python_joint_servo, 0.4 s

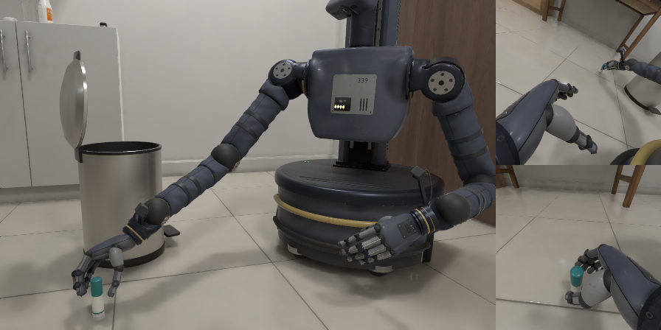R joints 31 25 -20 47 -2 -27 88, 705 -417 69, 52 25 -82, 54 -84 9, 50, tips 15 14 125, 21 79 126, 4 80 125, -12 81 122, -27 83 110. L joints -14 24 -8 113 75 -52 8, 378 82 176, -19 -84 -51, -98 22 1, 96, tips 15 12 123, 21 -106 124, 4 -106 125, -13 -107 122, -28 -104 102. Torso joints 57. Camera 1218 230 506, -87 -45 -19, -46 89 1
right.servo_j([0.546, 0.433, -0.353, 0.819, -0.039, -0.474, 1.544])
right.gripper.move(0.050)
right.move_thumb(0.015, 0.014, 0.125)
right.move_index(0.021, 0.079, 0.126)
right.move_middle(0.004, 0.080, 0.125)
right.move_ring(-0.012, 0.081, 0.122)
right.move_little(-0.027, 0.083, 0.110)
left.servo_j([-0.248, 0.417, -0.144, 1.977, 1.315, -0.916, 0.140])
left.gripper.move(0.096)
left.move_thumb(0.015, 0.012, 0.123)
left.move_index(0.021, -0.106, 0.124)
left.move_middle(0.004, -0.106, 0.125)
left.move_ring(-0.013, -0.107, 0.122)
left.move_little(-0.028, -0.104, 0.102)
torso.move(0.057)

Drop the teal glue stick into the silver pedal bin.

right.gripper.move(0.013)
right.move_thumb(0.015, 0.034, 0.125)
right.move_index(0.021, 0.060, 0.126)
right.move_middle(0.004, 0.059, 0.125)
right.move_ring(-0.012, 0.060, 0.122)
right.move_little(-0.027, 0.064, 0.109)
